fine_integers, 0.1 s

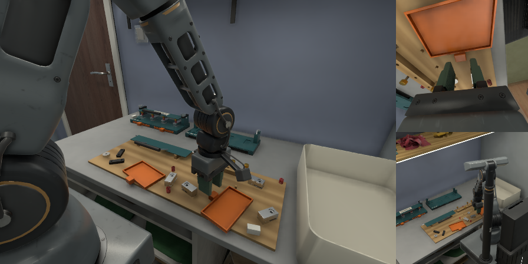R 365 -145 52, 0 0 -100, -97 26 0, 34. Base. Camera 11 -287 377, 81 42 -41, 46 -89 1
36541,-14501,5201,-19126,24890,10,3380,0,0,0

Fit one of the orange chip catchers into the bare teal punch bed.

36646,-14549,3334,-19131,24882,-2,3380,2,0,0
